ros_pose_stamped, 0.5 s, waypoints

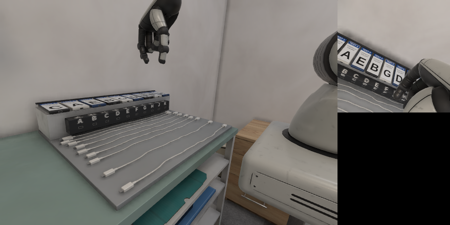R 536 66 278, -9 5 -99, 98 -18 -10, 48, tips 22 15 177, 22 106 168, 9 62 106, -14 57 94, -30 55 85. Base. Camera 122 465 254, 62 -74 -27, -76 -65 5
pose: {position: {x: 0.5361, y: 0.0658, z: 0.2777}, orientation: {x: -0.769, y: -0.637, z: 0.017, w: 0.050}}
gripper: {position: 0.0480}
thumb: {thumb_x: 0.0216, thumb_y: 0.0147, thumb_z: 0.1765}
index: {index_x: 0.0216, index_y: 0.1059, index_z: 0.1684}
middle: {middle_x: 0.0085, middle_y: 0.0622, middle_z: 0.1056}
ring: {ring_x: -0.0144, ring_y: 0.0569, ring_z: 0.0936}
little: {little_x: -0.0301, little_y: 0.0555, little_z: 0.0849}
base: {forward: 0.0000, left: 0.0000, turn_left: 0.000}

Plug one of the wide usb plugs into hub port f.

pose: {position: {x: 0.5393, y: 0.0620, z: 0.2477}, orientation: {x: -0.823, y: -0.562, z: 0.033, w: 0.081}}
gripper: {position: 0.0212}
thumb: {thumb_x: 0.0234, thumb_y: 0.0344, thumb_z: 0.1550}
index: {index_x: 0.0248, index_y: 0.0844, index_z: 0.1568}
middle: {middle_x: 0.0085, middle_y: 0.0622, middle_z: 0.1054}
ring: {ring_x: -0.0146, ring_y: 0.0570, ring_z: 0.0936}
little: {little_x: -0.0296, little_y: 0.0551, little_z: 0.0853}
base: {forward: -0.0002, left: 0.0000, turn_left: 0.000}
